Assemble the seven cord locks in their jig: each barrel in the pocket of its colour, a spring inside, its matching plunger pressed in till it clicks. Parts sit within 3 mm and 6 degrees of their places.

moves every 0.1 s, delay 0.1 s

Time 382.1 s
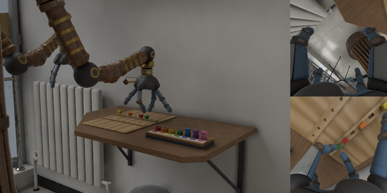C509 R497588688500600500563500577023t500479679i646500657m500522679r356500660e432534607 L382560747500600500587500451195t500610679i610500679m500390679r390500679e344526657

R499512499500500500500
R498511499t500503500m500496500r498500498
R498506500t500505500m500494500
R498502500t500505500m500494499
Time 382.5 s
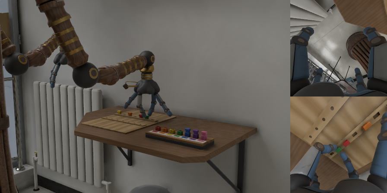C509 R497593688500600500563500578022t500479679i646500657m500521679r356500660e431534607 L382560747500600500587500451195t500610679i610500679m500390679r390500679e344526657

R499500500t500505500m500493499
Rt500505500m500494500
Rt500502498i499500501m500497498
Ri496500504m500497497r499500499
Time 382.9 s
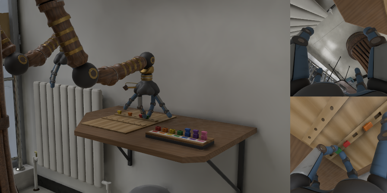C509 R497594688500600500563500578011t500484680i646500657m500516680r357500661e431534607 L382560747500600500587500451195t500610679i610500679m500390679r390500679e344526657

Ri494500505r501500500
Rt500502499i494500505
R498497499i497500502r500500499
R498492499i497500502
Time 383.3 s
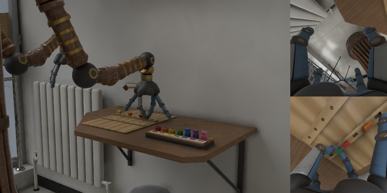C509 R497594688500600500563500578012t500484679i640500662m500515679r362500664e431534607 L383560747500600500587500451195t500610679i610500679m500390679r390500679e344526657

R499485498
R503475492
R506467483
R511471469e504499489
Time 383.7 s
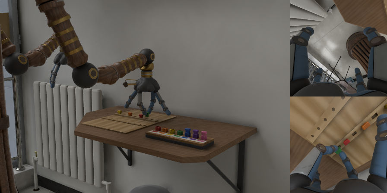C509 R498588686500600500563499578012t500484679i638500664m500515679r365500666e431534607 L382560747500600500587500451195t500610679i610500679m500390679r390500679e344526657

R516480458
R519490452
R519497450
R519499450
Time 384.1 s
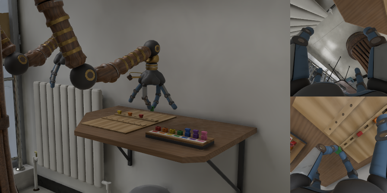C509 R504579670500600501563499578012t500484679i637500664m500515679r365500666e429535601 L382560747500600500587500451195t500610679i610500679m500390679r390500679e343526657

R520499450499501500500
R520499450
R519499451
R519499451
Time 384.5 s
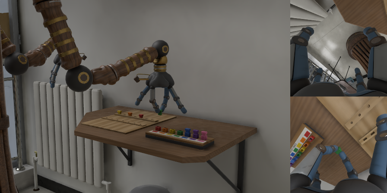C509 R514579645500600501563499577012t500484679i637500664m500515679r365500666e426536594 L382560747500600500587500451195t500610679i610500679m500390679r390500679e344526657

R519499450499501500500e506498485
R520499450
R520499450
R518499453
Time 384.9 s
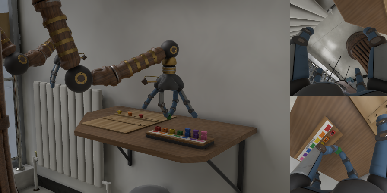C509 R522580623500600501564500577012t500484679i637500664m500515679r365500666e428535588 L382560747500600500587500451195t500610679i610500679m500390679r390500679e344526657

R516500457
R513503465
R510505474
R505506485
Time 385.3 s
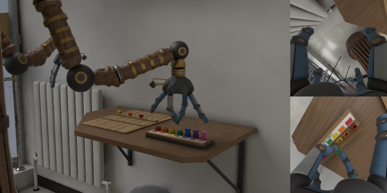C509 R529581606499600501564500577012t500484679i637500664m500515679r365500666e430534584 L382560747500600500587500451195t500610679i610500679m500390679r390500679e344526657

R501506494
R499504499
hold
R499499500
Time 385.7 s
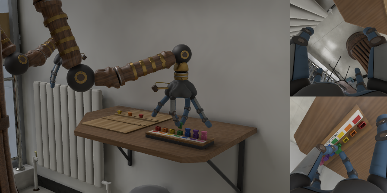C509 R530583603500600500564500577012t500484679i637500664m500515679r365500666e430534584 L382560747500600500587500451195t500610679i610500679m500390679r390500679e344526657

hold
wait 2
R499501500
R498503500499500500500
R498504500t500503499i499500501m500498499r495500496
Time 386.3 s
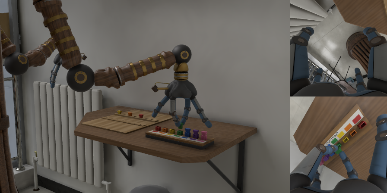C509 R530584604500600500564500577012t500484679i637500664m500515679r365500666e430534584 L382560747500600500587500451195t500610679i610500679m500390679r390500679e344526657

R499504500
R499504499
R499503499
R499502500
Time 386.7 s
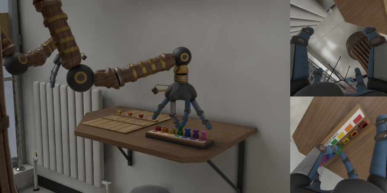C509 R530586604500600499564501577012t500485679i637500665m500516679r363500665e430534584 L382560747500600500587500451195t500610679i610500679m500390679r390500679e344526657

hold
R498499500
hold
hold
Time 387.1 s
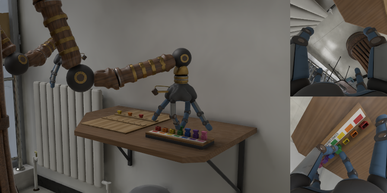C509 R530587604500600499564501577012t500485679i637500665m500516679r363500665e429535584 L382560747500600500587500451195t500610679i610500679m500390679r390500679e344526657

hold
R499501499t500501499m500499499r498500499
R499503499t500501500m500499500r499500500
Rt500499500m500501500
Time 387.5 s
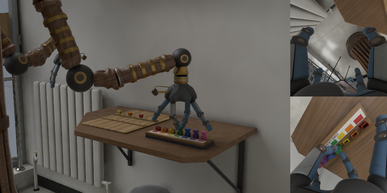C509 R530588603500600499564501577012t500485679i637500665m500517679r362500665e429535584 L382560747500600500587500451195t500610679i610500679m500390679r390500679e344526657

R498500500t500498500m500502500
Rt500497500m500502500r501500501
Rt500497500m500503500
Rt500496500i504500497m500503500r497500497
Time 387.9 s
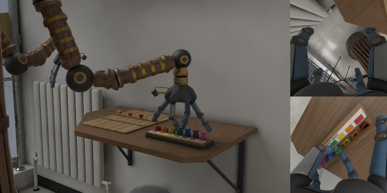C509 R530588604500600499564501577017t500482679i637500665m500518679r363500665e429535584 L382560747500600500587500451195t500610679i610500679m500390679r390500679e344526657

R499498500i506500495r494500495
R498493500i507500494r493500494
R497487502i506500495m500501500r494500495
R490484514
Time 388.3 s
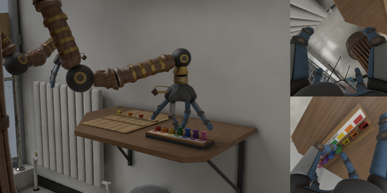C509 R530586604500600499564501577022t500479679i643500660m500521679r357500660e429535584 L382560747500600500587500451195t500610679i610500679m500390679r390500679e344526657

R481484528r498500498
R474489538e490504509
R471494543
R470498545r497500497
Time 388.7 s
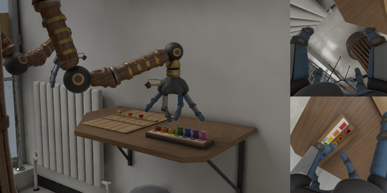C509 R522581617500600499564501577023t500479679i646500658m500521679r356500660e426536587 L382560747500600500587500451195t500610679i610500679m500390679r390500679e344526657

R469500546
R469500545
R469499545
R469499545
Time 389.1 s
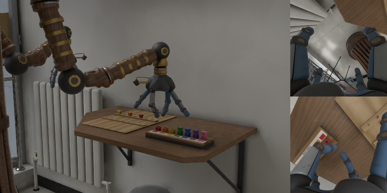C509 R508581640500600499564501577023t500479679i646500658m500521679r357500660e418539595 L382560747500600500587500451195t500610679i610500679m500390679r390500679e344526657

R470499545501499500500
R470499545
R469499546e502499507
R469499546e505499506
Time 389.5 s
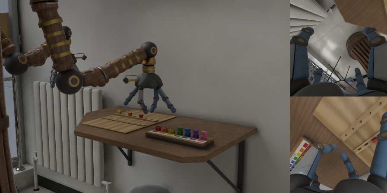C509 R495581660500600499564501577023t500479679i646500658m500521679r357500660e416539599 L382560747500600500587500451195t500610679i610500679m500390679r390500679e344526657

R470499545
R470499545
R470499545
R470499545
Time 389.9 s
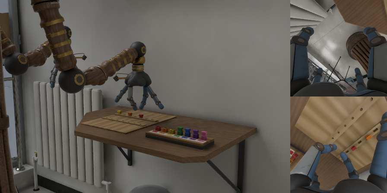C509 R483581681500600499564501577023t500479679i646500658m500521679r357500660e419538603 L382560747500600500587500451195t500610679i610500679m500390679r390500679e344526657

R469499545
R469498545
R470499545
R471500543502499500500e518491519
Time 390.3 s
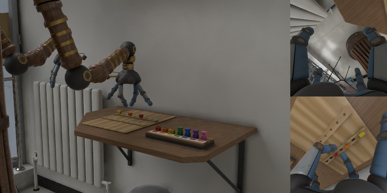C509 R472581698500600499564501577023t500479679i646500658m500521679r357500660e423537609 L382560747500600500587500451195t500610679i610500679m500390679r390500679e344526657

R473501541
R478503533
R483506525
R490508514
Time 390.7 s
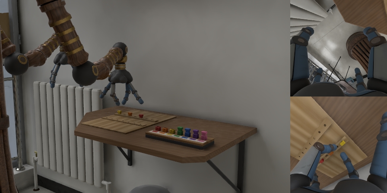C509 R462583715500600499563500578023t500479679i646500658m500521679r357500660e429533617 L382560747500600500587500451195t500610679i610500679m500390679r390500679e343526657

R496507505
R499504501
hold
hold
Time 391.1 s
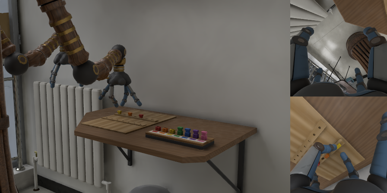C509 R460586718500600500563500578023t500479679i646500658m500521679r357500660e429532619 L382560747500600500587500451195t500610679i610500679m500390679r390500679e343526657

hold
R498504499
R498508499
R498512499
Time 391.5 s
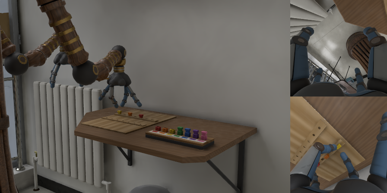C509 R460588718500600500563500578023t500479679i646500658m500521679r357500660e429533619 L382560747500600500587500451195t500610679i610500679m500390679r390500679e343526657

R499513499
R499512499
R499510500t500503500m500497500r497500498
R498506500t500505500m500495500
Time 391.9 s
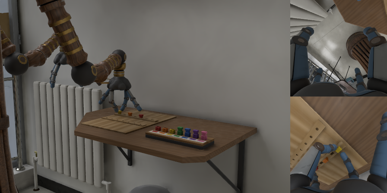C509 R460593717500600500563500578023t500479679i646500658m500521679r356500660e428533619 L382560747500600500587500451195t500610679i610500679m500390679r390500679e343526657

R499502499t500505500m500495500
R499500499t500505500m500494500
Rt500505500m500494500
Rt500501499m500497498
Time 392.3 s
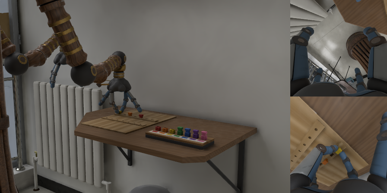C509 R460594717500600500563500578011t500485680i646500658m500516680r354500657e427533618 L382560747500600500587500451195t500610679i610500679m500390679r390500679e343526657

Rt500502498i497500503m500496497r503500503
Ri495500505r506500505
Rm500497498r507500506
R499498500i498500502
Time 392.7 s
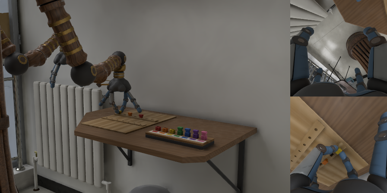C509 R460594717500600500563500578011t500484679i642500661m500516679r359500662e427533618 L382560747500600500587500451195t500610679i610500679m500390679r390500679e344526657

R499493499r504500503
R500485498
R503475492
R508468484
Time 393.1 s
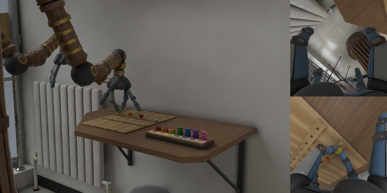C509 R460590717500600500563500578012t500484679i641500662m500516679r363500665e428533618 L382560747500600500587500451195t500610679i610500679m500390679r390500679e343526657

R515471472
R522480462e499504482
R525490456
R527497454
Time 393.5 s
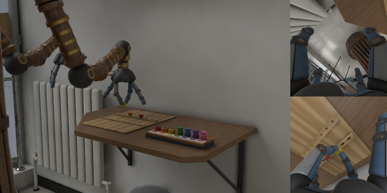C509 R468579704500600501563499578012t500484679i641500662m500516679r363500665e426535612 L382560747500600500587500451195t500610679i610500679m500390679r390500679e344526657

R526500454
R526500453
R527500453
R527500453
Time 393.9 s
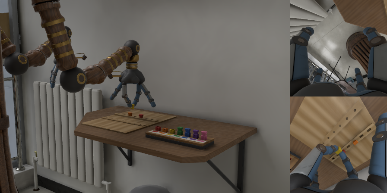C509 R480579684500600501563499578012t500484679i641500662m500516679r363500665e419538605 L382560747500600500587500451195t500610679i610500679m500390679r390500679e344526657

R527500454
R527499454
R526499453
R526499453
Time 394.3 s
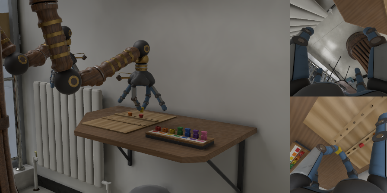C509 R493579661500600501563499578012t500484679i641500662m500516679r363500665e413540600 L382560747500600500587500451195t500610679i610500679m500390679r390500679e344526657

R527499454499499500500
R527500454e509498489
R527499454e510498488
R527499454e511497488
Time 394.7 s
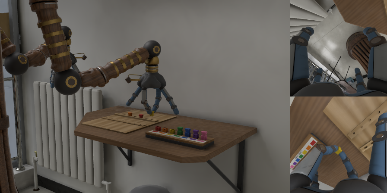C509 R505580641499600501562500578012t500484679i641500662m500516679r363500665e416539595 L382560747500600500587500451195t500610679i610500679m500390679r390500679e344526657

R526499455499500499500
R525499455
R524499457
R523500460
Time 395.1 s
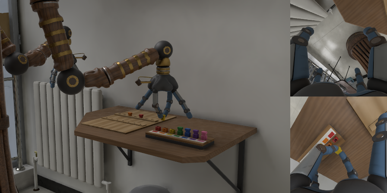C509 R516580621500600500562500578012t500484679i641500662m500516679r363500665e420538590 L382560747500600500587500451195t500610679i610500679m500390679r390500679e344526657

R518503467
R514505475
R507506487
R502506495
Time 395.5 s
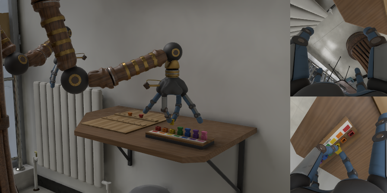C509 R522582610500600500562500578012t500484679i641500662m500516679r363500665e423537588 L382560747500600500587500451195t500610679i610500679m500390679r390500679e344526657

R499504499
hold
hold
hold
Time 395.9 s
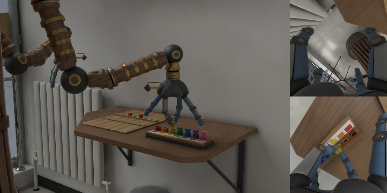C509 R523584610500600500562500578012t500484679i641500662m500516679r363500665e423537587 L382560747500600500587500451195t500610679i610500679m500390679r390500679e344526657

R499501500499501500500
R499503500499501501500
R499504500
R499504499
R499504499
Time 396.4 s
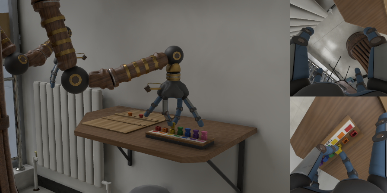C509 R523585610499600499563501578012t500484679i641500662m500516679r363500665e424537588 L382560747500600500587500451195t500610679i610500679m500390679r390500679e344526657

R499503499
hold
R498500500
hold
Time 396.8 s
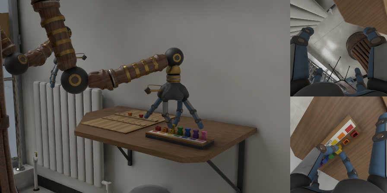C509 R523587610499600499563501578012t500484679i641500662m500516679r363500665e423537588 L382560747500600500587500451195t500610679i610500679m500390679r390500679e344526657

hold
hold
R499501500t500501499m500499499
R499503500t500501500m500499500
Rt500499500m500501500
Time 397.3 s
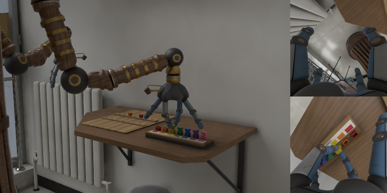C509 R523588610499600499563501578012t500484679i641500662m500516679r363500665e423537588 L382560747500600500587500451195t500610679i610500679m500390679r390500679e344526657

R498500499t500498500m500502500
Rt500497500m500502500
Rt500497500m500503500
R499499500t500496500i502500498m500504500r496500497
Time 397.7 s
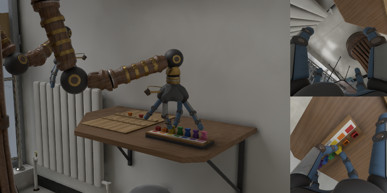C509 R523588610499600499563501578016t500482679i641500662m500518679r363500665e423537588 L382560747500600500587500451195t500610679i610500679m500390679r390500679e344526657

Ri504500497r494500495
R499493500i504500496m500502500r493500494
R497487502i505500496r495500496
R491484514r496500497
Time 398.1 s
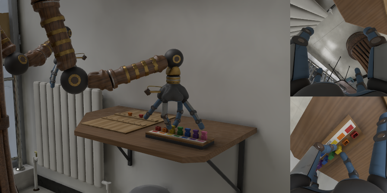C509 R523587610499600499563501578023t500479679i643500661m500521679r358500661e423537588 L382560747500600500587500451195t500610679i610500679m500390679r390500679e344526657

R484484528e499501503
R478489539
R476494544
R474498547
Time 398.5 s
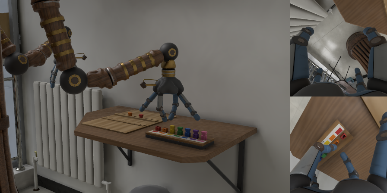C509 R516581623499600499563501578023t500478679i646500658m500522679r354500657e420538591 L382560747500600500587500451195t500610679i610500679m500390679r390500679e344526657

R474499547
R474499547
R474499546
R474499546
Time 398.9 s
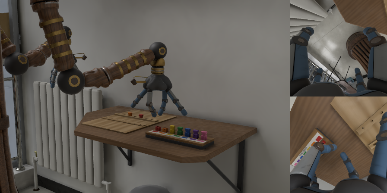C509 R505581644499600499563502578023t500478679i646500658m500522679r354500658e418539596 L382560747500600500587500451195t500610679i610500679m500390679r390500679e344526657

R474499547501500500500
R475499547
R474499547e509497508
R474499547501500500500e511496508
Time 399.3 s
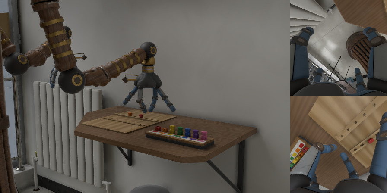C509 R495581665500600499563501578023t500478679i646500658m500522679r354500658e420538601 L382560747500600500587500451195t500610679i610500679m500390679r390500679e344526657

R474499546e512496511
R474498546e514495513
R474499546e515494515
R476500544e515493517
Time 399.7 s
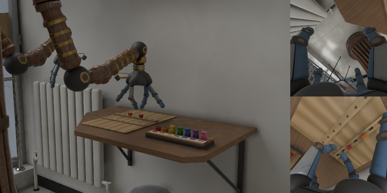C509 R486581683500600499563501577023t500478679i646500658m500522679r354500658e424537604 L382560747500600500587500451195t500610679i610500679m500390679r390500679e343526657

R477501541e514493517
R481503534502500500500e511494515
R486506526
R491508514
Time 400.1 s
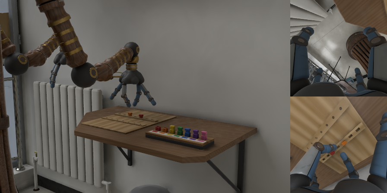C509 R477582701500600499563501577023t500478679i646500658m500522679r354500658e430534612 L382560747500600500587500451195t500610679i610500679m500390679r390500679e343526657

R496507505
R499504500
hold
R499499499
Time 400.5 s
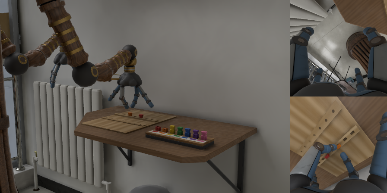C509 R475586706500600500563501577023t500478679i646500658m500522679r354500658e430534613 L382560747500600500587500451195t500610679i610500679m500390679r390500679e343526657

hold
R499499500
hold
R499500500
R498503499
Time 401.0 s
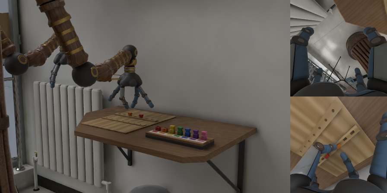C509 R475586706500600500563500577023t500478679i646500658m500522679r354500658e430534613 L382560747500600500587500451195t500610679i610500679m500390679r390500679e343526657

R498507499
R499511499
R499513499
R498513500
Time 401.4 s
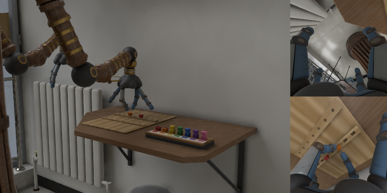C509 R475589706500600500563500577023t500478679i646500658m500522679r354500658e429534613 L382560747500600500587500451195t500610679i610500679m500390679r390500679e343526657

R498510500t500502500m500497500
R499506499t500505500m500495500
R499503499t500505500m500494500
Rt500505500m500494500
